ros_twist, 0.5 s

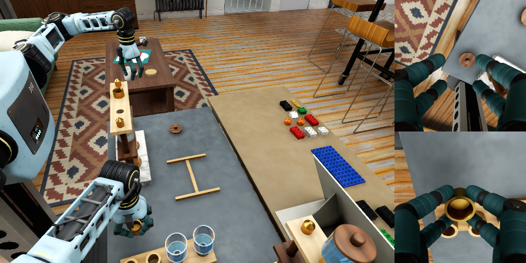R 332 -251 90, 0 0 -100, 100 0 0, 12, tips 19 -14 130, 19 14 130, -19 14 130, -19 -14 130. L 382 361 230, 0 0 -100, 50 -87 0, 33, tips 18 25 131, 19 -25 131, -19 -25 131, -19 24 131. Base. Camera 405 -601 731, 20 72 -67, 97 -25 2

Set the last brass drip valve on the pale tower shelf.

right_twist: {linear: {x: 0.001, y: 0.047, z: 0.225}, angular: {x: 0.00, y: 0.00, z: 0.00}}
right_gripper: {position: 0.000}
right_thumb: {thumb_x: 0.001, thumb_y: 0.009, thumb_z: -0.005}
right_index: {index_x: 0.000, index_y: -0.012, index_z: -0.007}
right_middle: {middle_x: 0.000, middle_y: -0.012, middle_z: -0.007}
right_ring: {ring_x: 0.000, ring_y: 0.011, ring_z: -0.005}
left_twist: {linear: {x: 0.000, y: 0.000, z: 0.000}, angular: {x: 0.00, y: 0.00, z: 0.00}}
left_gripper: {position: 0.033}
left_thumb: {thumb_x: 0.000, thumb_y: 0.000, thumb_z: 0.000}
left_index: {index_x: 0.000, index_y: 0.000, index_z: 0.000}
left_middle: {middle_x: 0.000, middle_y: 0.000, middle_z: 0.000}
left_ring: {ring_x: 0.000, ring_y: 0.000, ring_z: 0.000}
cmd_vel: {linear: {x: 0.000, y: 0.000}, angular: {z: 0.000}}
